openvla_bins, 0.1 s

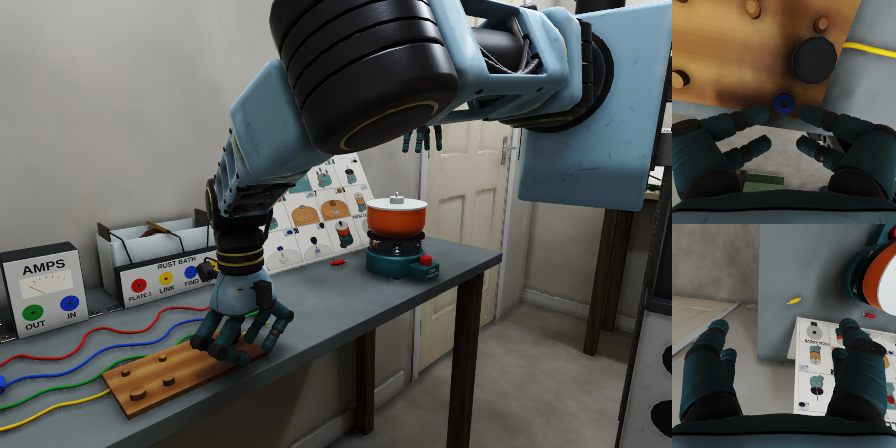R 238 -211 1080, 1 97 23, -62 19 -77, 112, tips 19 -66 131, 19 66 131, -19 66 131, -19 -66 131. L -123 188 549, 1 97 24, 59 -19 78, 25, tips 19 21 109, 19 -20 109, -19 -21 109, -19 21 109. Base. Camera 321, -1 -97 -23

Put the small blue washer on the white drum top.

128 128 128 128 128 128 255 128 128 128 128 128 128 128 128 128 128 128 128 128 129 129 128 128 128 57 128 128 128 128 128 128 128 128 128 128 128 128 128 128 128
